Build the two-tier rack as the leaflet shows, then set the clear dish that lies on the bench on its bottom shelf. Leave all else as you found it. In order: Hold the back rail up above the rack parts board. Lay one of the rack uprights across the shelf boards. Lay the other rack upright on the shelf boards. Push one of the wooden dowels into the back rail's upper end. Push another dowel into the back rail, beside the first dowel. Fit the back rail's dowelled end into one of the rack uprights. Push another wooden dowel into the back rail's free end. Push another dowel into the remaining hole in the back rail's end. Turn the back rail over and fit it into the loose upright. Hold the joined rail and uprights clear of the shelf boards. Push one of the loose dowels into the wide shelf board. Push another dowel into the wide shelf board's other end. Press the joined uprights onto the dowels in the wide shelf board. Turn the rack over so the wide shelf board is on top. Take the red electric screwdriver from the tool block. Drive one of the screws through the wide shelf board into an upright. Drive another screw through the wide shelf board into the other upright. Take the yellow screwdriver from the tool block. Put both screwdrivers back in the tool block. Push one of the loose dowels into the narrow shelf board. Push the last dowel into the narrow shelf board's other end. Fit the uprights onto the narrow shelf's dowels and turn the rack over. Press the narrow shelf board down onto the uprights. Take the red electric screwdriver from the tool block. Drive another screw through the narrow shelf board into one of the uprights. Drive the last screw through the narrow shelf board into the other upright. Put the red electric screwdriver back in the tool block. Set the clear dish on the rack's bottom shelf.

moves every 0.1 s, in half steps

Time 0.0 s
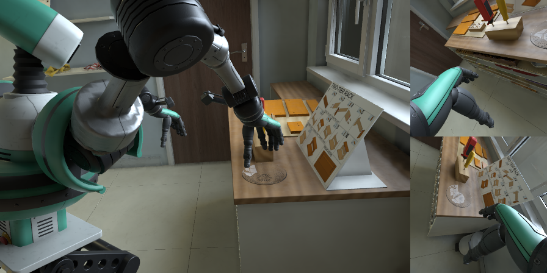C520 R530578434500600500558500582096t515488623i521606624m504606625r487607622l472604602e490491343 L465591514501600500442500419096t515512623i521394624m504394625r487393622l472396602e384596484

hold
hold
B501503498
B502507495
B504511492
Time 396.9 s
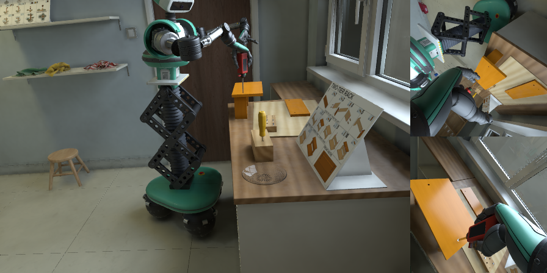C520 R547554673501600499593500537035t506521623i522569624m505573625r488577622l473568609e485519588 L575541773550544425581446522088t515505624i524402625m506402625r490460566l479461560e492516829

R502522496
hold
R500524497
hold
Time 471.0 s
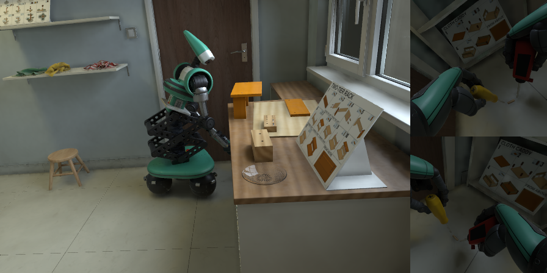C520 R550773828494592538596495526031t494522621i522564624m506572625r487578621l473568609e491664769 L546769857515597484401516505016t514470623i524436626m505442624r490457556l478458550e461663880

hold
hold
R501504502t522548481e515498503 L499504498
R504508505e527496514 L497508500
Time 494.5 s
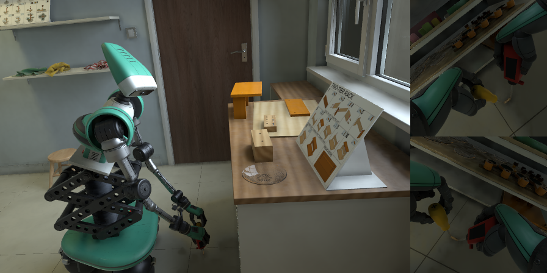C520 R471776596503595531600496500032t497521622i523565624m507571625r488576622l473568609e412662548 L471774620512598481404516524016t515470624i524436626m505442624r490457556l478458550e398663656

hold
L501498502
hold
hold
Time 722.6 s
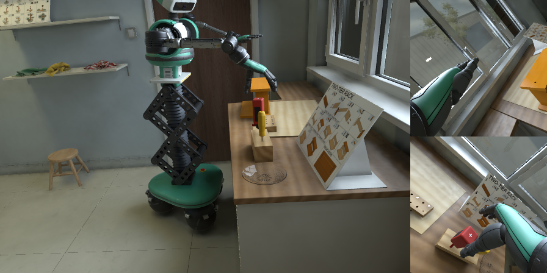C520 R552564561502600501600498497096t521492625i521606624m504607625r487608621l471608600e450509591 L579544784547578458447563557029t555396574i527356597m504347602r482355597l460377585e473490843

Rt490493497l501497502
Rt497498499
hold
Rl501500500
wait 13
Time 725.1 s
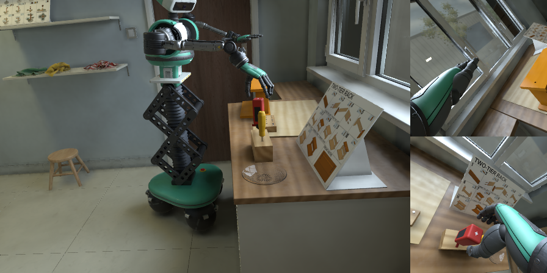C520 R552571562500600500592500460069t515505624i521589626m504589625r488590621l472592608e448510591 L579544784547578458447563557029t555396574i527356597m504347602r482355597l460377585e473490843

R500574500
R500568500500502500500 L500500500
R500556500
R500548500
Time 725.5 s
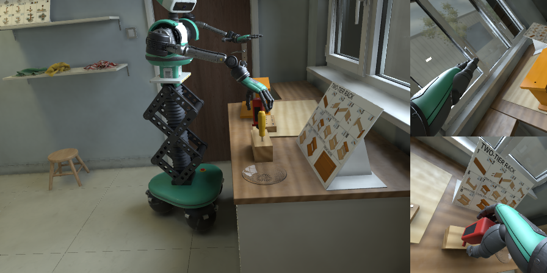C520 R552585562500600500591501459069t515505624i521589626m504589625r488589621l473591609e451511591 L579545784547578458447563557029t555396574i527356597m504347602r482355597l460377585e473490843

R498538501
R500530500
R500516500
hold
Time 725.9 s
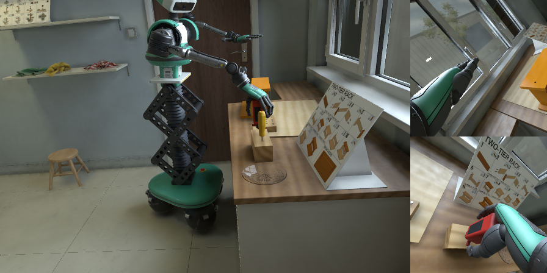C520 R552590562500600500591500459069t515505624i521589626m504589625r488589621l473591609e453512591 L579545784547578458447563557029t555396574i527356597m504347602r482355597l460377585e473490843

hold
Rt500504500i500498500m500497500r500497500l500496501
Rt500506500i500496500m500495500r500495500l500493501
Rt500506500i500496500m500495500r500495500
Rt500505500i500496500m500495500r500495500l500496500
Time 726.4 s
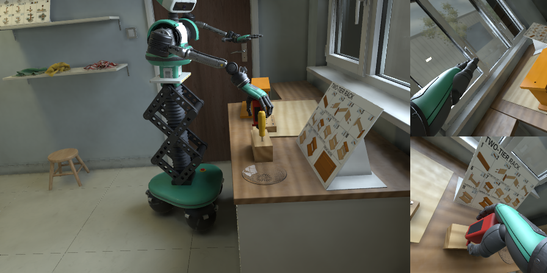C520 R552590562500600500591500459060t515510624i521585626m504584625r488585621l473584610e453512591 L579545784547578458447563557029t555396574i527356597m504347602r482355597l460377585e473490843

Rt500504500i500496500m500495500r500495500l500497500
Rt500504500i500496500m500495500r500495500l500497500
Rt500504500i500495500m500495500r500495500l500497500
Rt500504500i500495500m500495500r500495500l500497500
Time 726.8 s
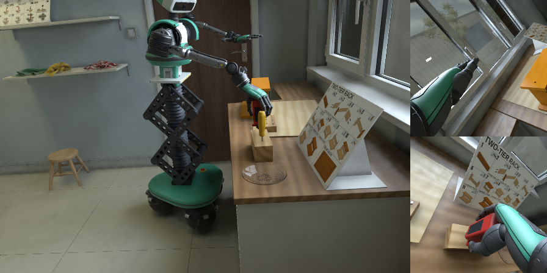C520 R552590562500600500591500459049t515515624i521580626m504578625r488579621l473580610e453512591 L579545784547578458447563557029t555396574i527356597m504347602r482355597l460377585e473490843

Rt500504500i500495500m500495500r500495500l500497500
Rt500499500i500494500m499500500r500495500l500497500
Ri500494500m500501500r500501500l500497500
Rt500500501i500499500m500499500r499500500l500496500
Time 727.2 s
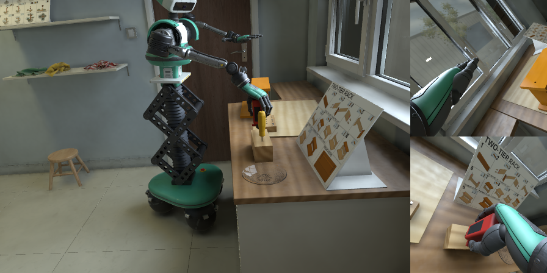C520 R552590562500600500591500459045t515516624i521575626m504576625r488576622l473576610e453512591 L579545784547578458447563557029t555396574i527356597m504347602r482355597l460377585e473490843

Rt501521496i499491498m500494499r500498500l500495500
Rt504541487i499480495m500488497r500495499
R497498500t506547478i499472491m501484495r501492498
R500484500t505544479i499471490r501491498
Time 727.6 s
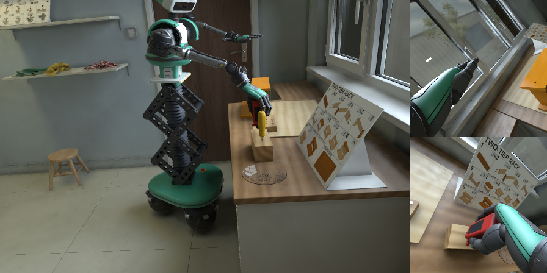C520 R552590562500600500591500459036t516524624i521574626m504575625r487575621l473572610e453512591 L579545784547578458447563557029t555396574i527356597m504347602r482355597l460377585e473490843

R500466500t505545478i499468489m501481494l500497500
R501446502t504545478
R498436501
R500426503
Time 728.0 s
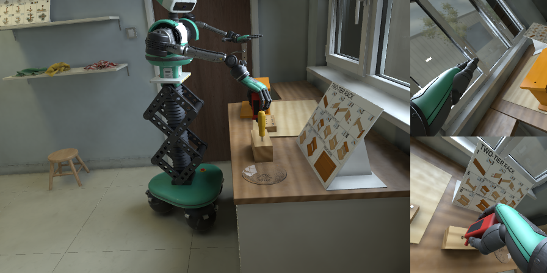C520 R552581562500600500591500459035t518524624i519574625m504573625r488572621l473569610e450511591 L579544784547578458447563557029t555396574i527356597m504347602r482355597l460377585e473490843

R500424500t501546477m501483494r500493499
R503428500
R500440500
R500462500
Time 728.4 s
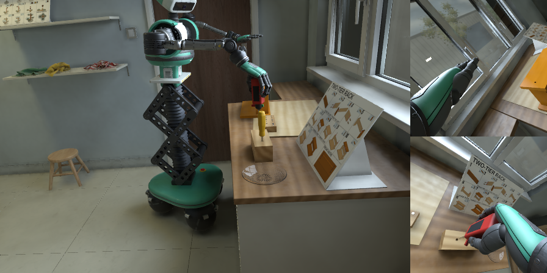C520 R552566562500600500591500459035t518524624i518574625m504573625r487572622l473569610e447510591 L579545784547578458447563557029t555396574i527356597m504347602r482355597l460377585e473490843

hold
R500496500t500546477r501493498
hold
R501496504500498500500
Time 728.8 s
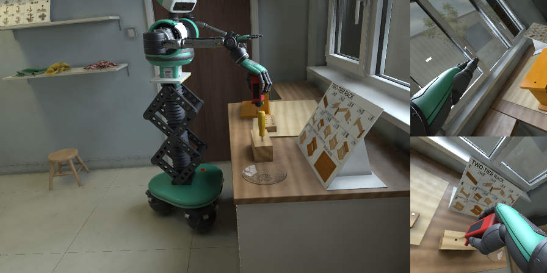C520 R552565562500600500591500459035t518524624i518574625m504573625r487572621l473569610e447510591 L579545784547578458447563557029t555396574i527356597m504347602r482355597l460377585e473490843

R510498528500488500500t499546477i502468489
R520502556498476501500
R528504580498468501500
R533504592500462500500i498471490
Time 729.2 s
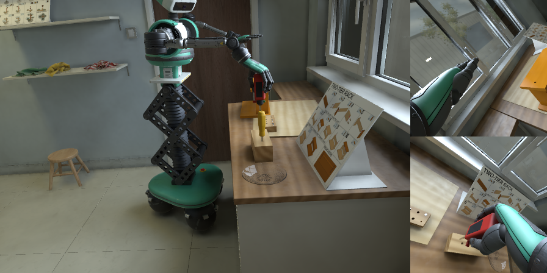C520 R556566572499600500596501473036t515523624i523572626m505573625r487574621l473569610e449510591 L579544784547578458447563557029t555396574i527356597m504347602r482355597l460377585e473490843

R536504599500458497500
R536504599499458498500e533488499
R534504596500460500500e538484500
R532502587500464500500e539486504
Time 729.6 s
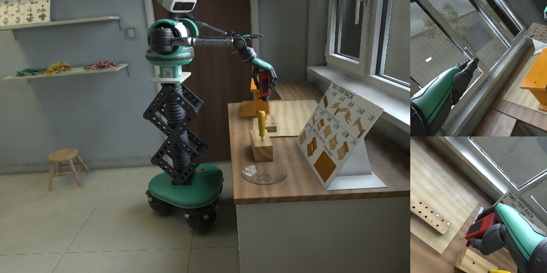C520 R564567593500600499600500503036t515523624i522573626m505573625r487574621l473569610e456507591 L579544784547578458447563557029t555396574i527356597m504347602r482355597l460377585e473490843

R527506578500468500500e538492506
R525506570500470500500e536492507
R518516555502476499500e532494505
R513526538502484499500e525500506
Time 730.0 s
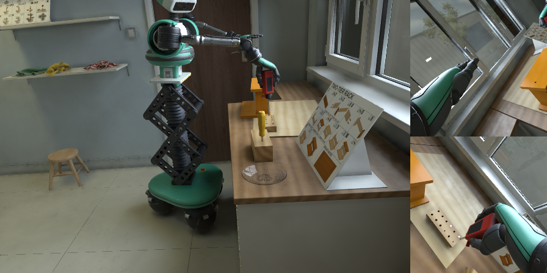C520 R569570608500600499597500525036t515523624i522573626m505573625r487574621l473569610e464506592 L579545784547578458447563557029t555396574i527356597m504347602r482355597l460377585e473490843

R506530521500492500500
R503528507
R500518500
R497506500
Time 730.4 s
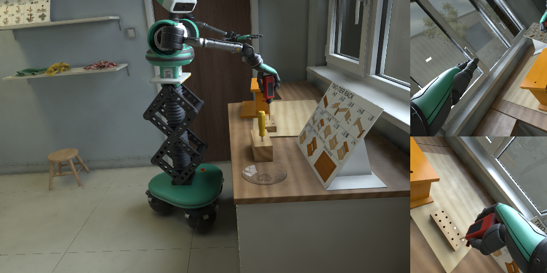C520 R570576610500600500596501529036t515523624i522573626m505573625r487574621l473569610e467507593 L579545784547578458447563557029t555396574i527356597m504347602r482355597l460377585e473490843

hold
hold
R507498492501500502500
R514500486
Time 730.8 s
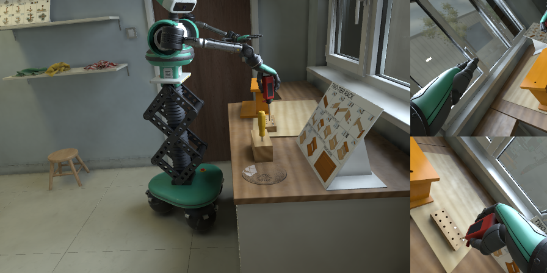C520 R570576610499600500596501528036t515523624i522573626m505573625r487574621l473569610e467507593 L579544784547578458447563557029t555396574i527356597m504347602r482355597l460377585e473490843

R517502483504500502500
R515502483
R513500484503500500500
R513500487501500502500
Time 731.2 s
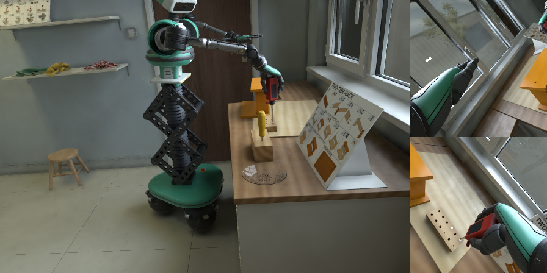C520 R574577606498600503596501529036t515523624i522573626m505573625r487574621l473569610e471508594 L579545784547578458447563557029t555396574i527356597m504347602r482355597l460377585e473490843

R507504492
R503510497
R499512498
R500508500
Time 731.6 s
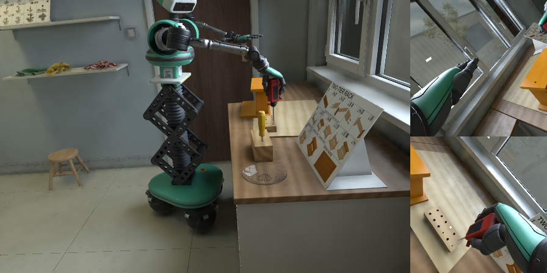C520 R575579605497600503596502529035t515523624i522573626m505573625r487574621l473569610e473508594 L579545784547578458447563557029t555396574i527356597m504347602r482355597l460377585e473490843

R497508500
hold
R500508500
hold
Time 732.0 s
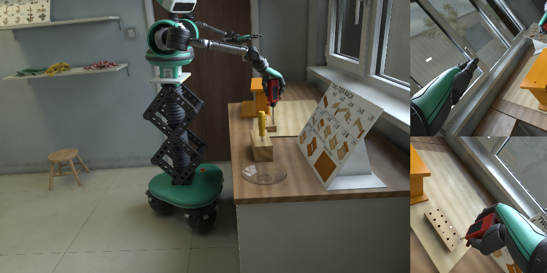C520 R575580606498600502596502528036t515523624i522573626m505573625r487574621l473569610e473508594 L579545785547578458447563557029t555396574i527356597m504347602r482355597l460377585e473490843

hold
R496504498
R497504497t504547478r501492498
hold
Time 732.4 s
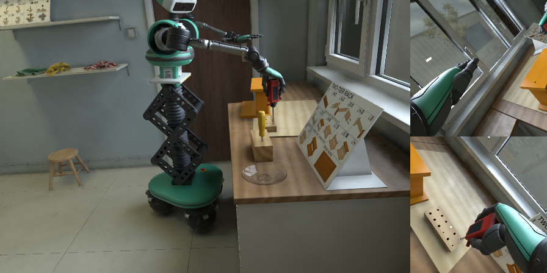C520 R575580605498600503596502529036t515523624i522573626m505573625r487574621l473569610e473508594 L579545784547578458447563557029t555396574i527356597m504347602r482355597l460377585e473490843

R500498500
R500490500
R500480500
R500470500
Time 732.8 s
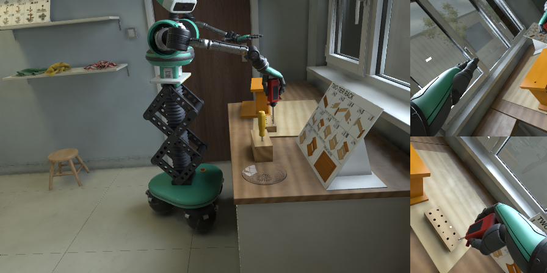C520 R575578605497600503596502529036t515523624i522573626m505573625r487574621l473569610e472508594 L579545784547578458447563557029t555396574i527356597m504347602r482355597l460377585e473490843

R498462501
R498460501
R500460500
R500460503
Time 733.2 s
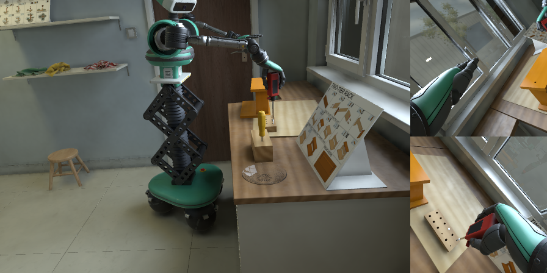C520 R575571605498600503596502528036t515523624i522573626m505573625r487574621l473569610e471507594 L579544784547578458447563557029t555396574i527356597m504347602r482355597l460377585e473490843

R498450507e496482498
R497438515e494478499
R493438542501502502500e492480499
R488444568e490482500
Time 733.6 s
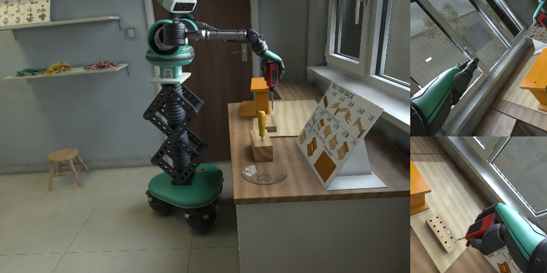C520 R574560609497600503596502528036t515523624i522573626m505573625r487574621l473569610e469503594 L579544784547578458447563557029t555396574i527356597m504347602r482355597l460377585e473490843

R488448587500504500500
R486452594
R485452597500502500500
R485454597500504500500
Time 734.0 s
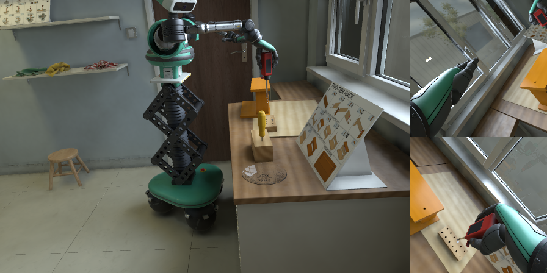C520 R571550629497600503597502526036t515523624i522573626m505573625r488574621l473569610e469500594 L579545784547578458447563557029t555396574i527356597m504347602r482355597l460377585e473490843

R487452595e519474511
R486454591500502500500e521468514
R486458585501502502500e521470514
R487460580501504502500e527472517
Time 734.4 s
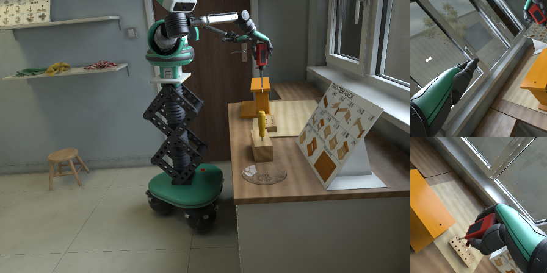C520 R569541648497600503597502523036t515523624i522573626m505573625r488574621l473569610e473494597 L579545784547578458447563557029t555396574i527356597m504347602r482355597l460377585e473490843

R489464573e524472517
R489468563500502500500e522472518
R490476557e521478517
R493484549e520482515
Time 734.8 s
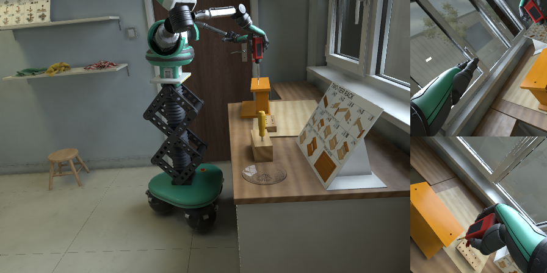C520 R567534662497600503598502521036t515523624i522573626m505573625r488574621l473569610e478488600 L579545784547578458447563557029t555396574i527356597m504347602r482355597l460377585e473490843

R495504532e512490508
R497518513
R498518501
R499506498502502499500
